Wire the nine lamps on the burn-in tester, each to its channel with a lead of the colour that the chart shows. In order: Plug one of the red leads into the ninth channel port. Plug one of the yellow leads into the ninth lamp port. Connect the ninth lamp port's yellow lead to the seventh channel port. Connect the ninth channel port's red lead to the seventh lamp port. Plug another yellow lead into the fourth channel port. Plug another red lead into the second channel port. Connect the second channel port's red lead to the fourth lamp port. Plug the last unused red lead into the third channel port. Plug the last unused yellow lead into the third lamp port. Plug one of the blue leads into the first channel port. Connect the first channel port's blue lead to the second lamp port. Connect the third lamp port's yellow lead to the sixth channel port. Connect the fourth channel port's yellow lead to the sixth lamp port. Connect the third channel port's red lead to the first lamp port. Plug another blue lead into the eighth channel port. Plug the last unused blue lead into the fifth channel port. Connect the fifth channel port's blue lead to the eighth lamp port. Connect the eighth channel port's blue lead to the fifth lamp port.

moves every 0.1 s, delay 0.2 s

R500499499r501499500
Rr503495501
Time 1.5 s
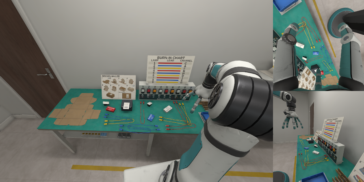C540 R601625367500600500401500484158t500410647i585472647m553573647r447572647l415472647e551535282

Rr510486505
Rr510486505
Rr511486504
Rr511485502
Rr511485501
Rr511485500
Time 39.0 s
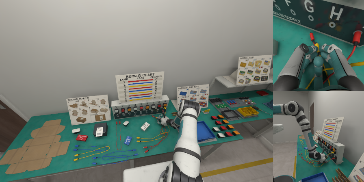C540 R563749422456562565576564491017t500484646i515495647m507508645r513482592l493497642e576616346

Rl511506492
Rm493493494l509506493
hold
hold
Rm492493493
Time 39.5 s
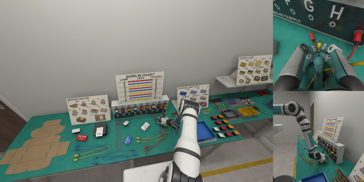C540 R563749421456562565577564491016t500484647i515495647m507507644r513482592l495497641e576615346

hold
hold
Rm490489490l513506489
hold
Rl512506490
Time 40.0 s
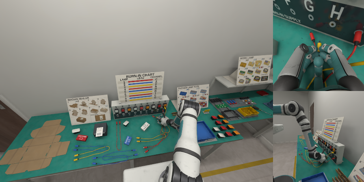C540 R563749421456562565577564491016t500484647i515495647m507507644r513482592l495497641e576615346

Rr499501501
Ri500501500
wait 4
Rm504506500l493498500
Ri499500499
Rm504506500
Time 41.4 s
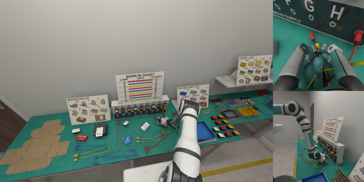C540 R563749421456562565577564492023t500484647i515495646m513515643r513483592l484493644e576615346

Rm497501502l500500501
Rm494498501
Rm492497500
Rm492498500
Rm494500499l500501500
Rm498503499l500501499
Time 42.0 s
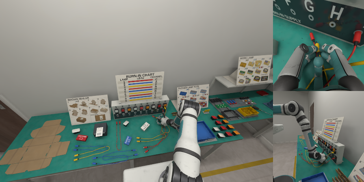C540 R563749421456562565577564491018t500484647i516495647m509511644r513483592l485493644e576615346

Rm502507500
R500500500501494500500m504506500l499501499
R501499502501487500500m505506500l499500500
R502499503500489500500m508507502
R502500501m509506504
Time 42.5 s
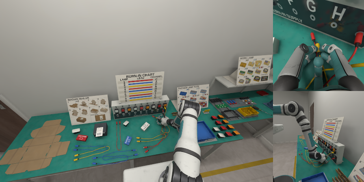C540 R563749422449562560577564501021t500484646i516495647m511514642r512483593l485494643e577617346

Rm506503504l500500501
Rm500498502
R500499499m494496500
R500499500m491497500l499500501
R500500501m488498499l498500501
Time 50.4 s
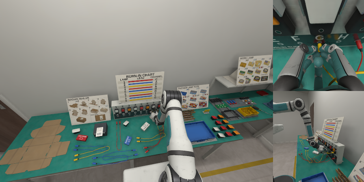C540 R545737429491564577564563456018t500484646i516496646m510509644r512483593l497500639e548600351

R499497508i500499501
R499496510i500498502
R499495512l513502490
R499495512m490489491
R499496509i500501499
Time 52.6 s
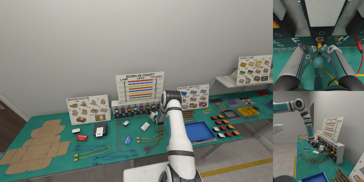C540 R545737430491563577564563456022t500484646i513497645m514513643r512483593l491496641e548600351

Ri502498501m499499500
Rm497499501l500501501
Ri499501501m496498501l501501502
Rm496498501
Rm498499502
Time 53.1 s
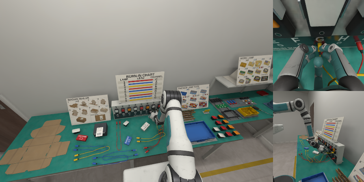C540 R545737429491563577564563456021t500484647i516494647m512514645r512483593l484494646e548600351

hold
hold
R502491490500497500500
R504484480500493500500
R507482474501488500500
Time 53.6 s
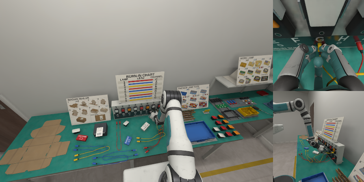C540 R545735428490563577565563457020t500484646i515495647m510513647r512483593l485495646e549598350

R510487472501483501500
R514493472501481501500
R518498475501481501500
R523505486500481501500
R528511497500482501500
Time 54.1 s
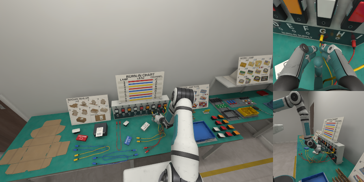C540 R550730414468562572574563478020t500484646i515495647m510513647r512483593l485495646e564592346

R527512503500487500500
R522510504500494500500
R512505503500498500500
hold
hold
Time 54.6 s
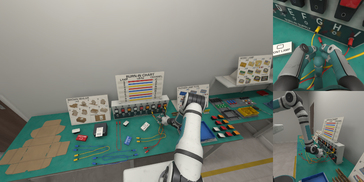C540 R561735414454562564577564493020t500484646i515495647m510513647r512483593l485495646e576600343

hold
hold
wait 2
R500499501501501494500
R500499501502503487500
R498498501501503479500
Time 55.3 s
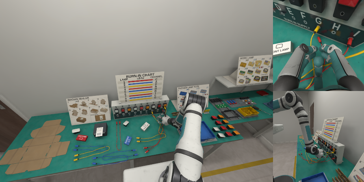C540 R562735415455562564577563493020t500484646i515495647m510513647r512483593l485495646e575600344

R497498500499502474500
R497498500496501473500
R497499500494500474500
R498498501492499477500
R498499501490498481500
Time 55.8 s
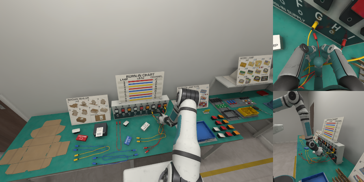C540 R562735416489577563597522490020t500484646i515495647m510513647r512483593l485495646e561590346

R499499502488498486500
R500498502486498490500
R500497503486498495500
R502498502486498499500
R504499502487498502500
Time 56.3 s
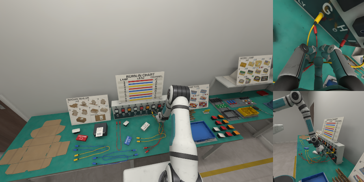C540 R562735417506589544600497492020t500484646i515495647m510513647r512483593l485495646e552587346

R503499502487498505500
R503498502487498508500
R504498502491498512500
R504499501495498514500
R505499500499499518500
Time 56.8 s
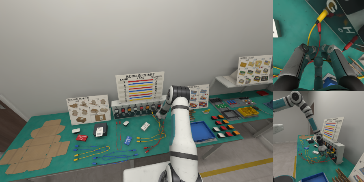C540 R563735417497597524600504496019t500484646i515495647m510513647r512483593l485495646e556590346

R505499499502499521500
R505500498506500522500
R505500499511501523500
R505501498514502522500
R505501497517504520500
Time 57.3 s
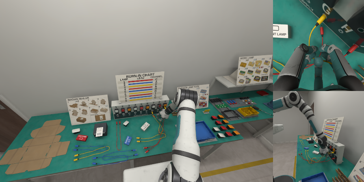C540 R564735418459586529590543500019t500484646i515495647m510513647r512483593l485495646e570597345

R505502497518505516500
R504502497515505511500
R503501498511504506500
hold
hold
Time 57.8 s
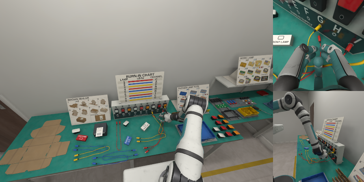C540 R565735418443564552577563508019t500484646i515495647m510513647r512483593l485495646e580605343

R499500499500500501500
hold
hold
hold
hold
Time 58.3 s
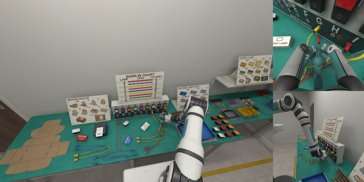C540 R566735418442561554576564509019t500484646i515495647m510513647r512483593l485495646e581606343

R493501506
R485505514500500499500
R479509520
R478513521
R483519516
R489523510
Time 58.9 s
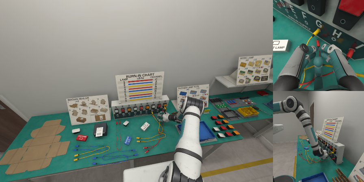C540 R558739426443562554577564509019t500484646i515495647m510513647r512483593l485495646e575612346

R494520504
R497515501
R499508500
hold
Rm499504501l497503501
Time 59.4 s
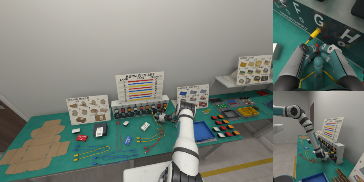C540 R555749429443562554577564509019t500484646i515495647m510511646r512483593l486493646e572622348

Rm498506502l496505502
Rm492496499l506507499
Rm490491493l512507493
Rl510506493
Rm495497496l503504497
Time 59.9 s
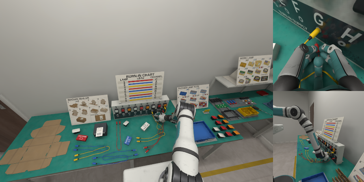C540 R555749429443562554577564509015t500484646i515495647m505507644r512483593l491497644e572622348

Rm495499498l502505498
Rl502505499
Rl502504499
hold
hold
hold
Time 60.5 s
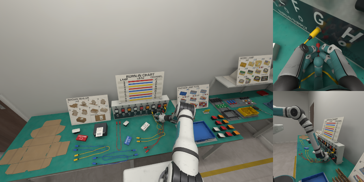C540 R555749429443562554577564509015t500484646i515495647m505508644r512483593l491497644e572622348

Rm492488490l514505490
hold
Rm492489491l513505491
Rm491492492l511506492
hold
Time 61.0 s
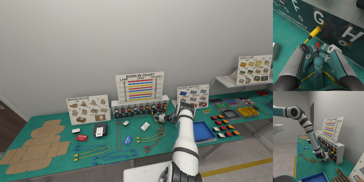C540 R555749429443562554577564509014t500484647i515495647m506505643r512483593l492496644e572622348

hold
hold
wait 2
R503495491
R505489482500502500500
R506482479500508500500
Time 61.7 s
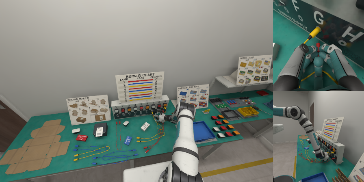C540 R556748427443562554577564508014t500484647i515495647m506505643r512483593l492496644e573621347

R505477479500514500500
R502472481500517500500
R498470485499517500500
R495469487499517499500
R493469487499517499500
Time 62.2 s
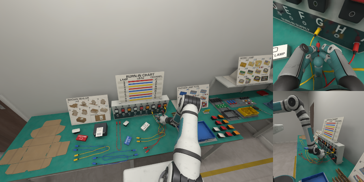C540 R557734418460562567576563487014t500484647i515495647m506505643r512483593l492496644e572601346

R493469487500517500500
R493469488500517500500
R492469491500517500500
R491471497500515500500
R492482507500509499500
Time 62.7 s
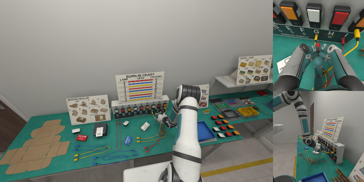C540 R554718413483563576568563463014t500484647i515495647m506505643r512483593l492496644e560581342

R495494515
R498499512500501500500
hold
hold
hold
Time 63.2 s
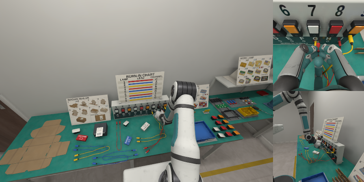C540 R552715417488563577567562459014t500484647i515495647m506505643r512483593l492496644e555578341

hold
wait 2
R494500503498501500500
R488501507497503500500
R488501511497503499500
R491501512
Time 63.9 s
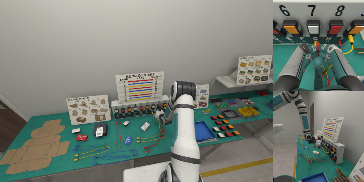C540 R551716418489564576566562457014t500484647i515495647m506505643r512483593l492496644e552578341

R495500510
R499499507
R500498506
R499498508
R499497509500500500500
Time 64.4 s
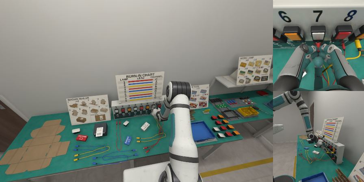C540 R547716424491566574566560455014t500484647i515495647m506506643r512483593l492497644e549579342

R499496510
R499496511
R499496511l513502492
R499495511m494487491l514500492
R499496507m493488491
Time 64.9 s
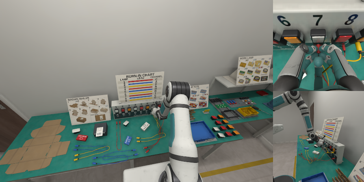C540 R547716427491567574566560454016t500484647i515495647m504509643r512483593l490500644e549579343

R500498505
R500500503
R501501499
R501501495
R501500496
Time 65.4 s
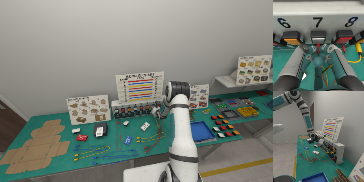C540 R547716426491567574566560454015t500484647i515495647m506508643r512483593l492498643e549579343

hold
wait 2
R501499498
Rl511505492
R501499498m491492492
hold
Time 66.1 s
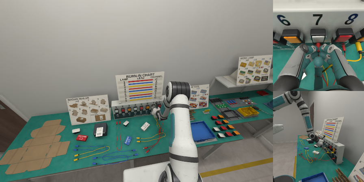C540 R547716425491566574566560455014t500483647i515495647m506505642r512483593l493496643e549579342

hold
Rm504506500l493498500
hold
Rm504506500l493498500
Rm506508502l491497502
Rm502504504l496500503
Rm499500502l499501502
Rm497498501l502502501
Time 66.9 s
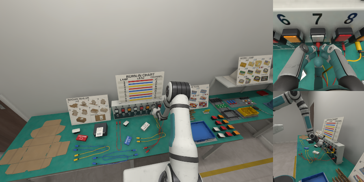C540 R547716425491566574566560454021t500484647i515495647m512513643r512483593l484493644e549579342

Rm498499502l502501501
Rl501501501
hold
hold
hold
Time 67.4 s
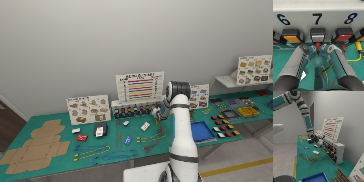C540 R547716425491566574566560454020t500484647i515495647m510514647r512483593l484495646e549579342

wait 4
R501491489
R502485478500498500500
R501489472501489500500
R499500470501479501500
R496508469500473502500
R492511469500470502500
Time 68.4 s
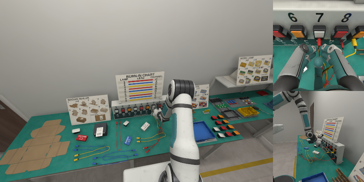C540 R547713414479566573572561466020t500484647i515495647m510514647r512483593l484495646e555574339

R488511468501468501500
R486511467501467501500
R485511467500467502500
R485511468500467502500
R484511469500467501500
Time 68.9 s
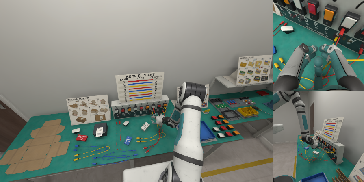C540 R539719397441564549577562511020t500484647i515495647m510514647r512483593l484495646e567581339

R484513470500467501500
R484516472501467502500
R484518473501468502500
R485518474500473501500
R486518476500480500500
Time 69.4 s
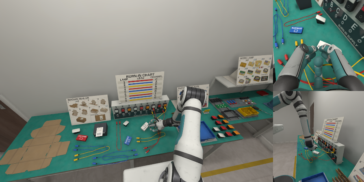C540 R531726382422562512559564550020t500484647i515495647m510514647r512483593l484495646e568592344

R488516478500488500500
R489514481
R493509487
hold
hold
